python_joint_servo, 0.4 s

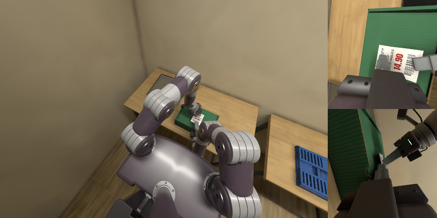R joints -32 55 76 68 11 -101 -84, 411 -15 114, 92 37 -13, 14 0 99, 0. L joints -15 52 21 94 -58 -23 -20, 498 -3 116, 31 -42 -85, -94 1 -34, 0. Torso joints 849. Base. Camera 1 34 889, 44 26 -86, 50 -87 0
right.servo_j([-0.566, 0.961, 1.331, 1.181, 0.190, -1.763, -1.459])
right.gripper.move(0.000)
left.servo_j([-0.258, 0.906, 0.370, 1.642, -1.011, -0.400, -0.346])
left.gripper.move(0.000)
torso.move(0.849)
base.move(0.000, 0.000, 0.000)

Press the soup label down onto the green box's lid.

right.servo_j([-0.482, 0.940, 1.360, 1.209, 0.056, -1.810, -1.490])
right.gripper.move(0.017)
left.servo_j([-0.259, 0.915, 0.370, 1.635, -1.011, -0.400, -0.344])
